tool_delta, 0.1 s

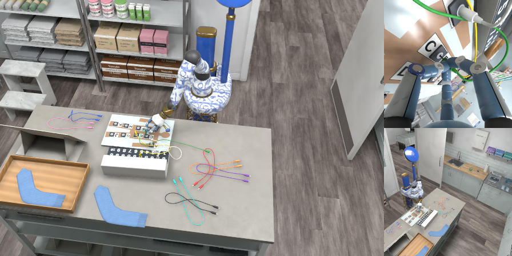R -262 1736 1430, -66 69 -31, -65 -73 -23, 1, tips 0 -5 142, 10 0 144, -9 2 144. Base. Camera 1796, 1 76 65, 100 -1 0

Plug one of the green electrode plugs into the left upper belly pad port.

R500499500500500500516t500515490i473489479m526488480 B500500500
